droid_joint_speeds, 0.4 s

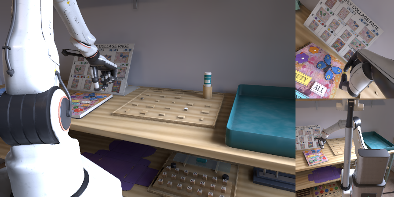R joints -46 17 108 -43 28 44, 524 431 58, 1 -1 -100, 92 40 1, 0, tips 24 50 155, 26 81 157, 9 62 96, -15 59 85, -31 58 77. Torso joints 401. Base. Camera -88 -465 353, 69 66 -31, 68 -73 -4

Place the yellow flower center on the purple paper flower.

[-0.41, 0.24, -0.31, -0.24, 0.28, 0.35, 1.00, 0.000, 0.000, 0.000, 0.000, 0.000, 0.000, 0.000, 0.000, 0.000, 0.000, 0.000, 0.000, 0.000, 0.000, 0.000, 0.000, 0.000, 0.000, 0.000]
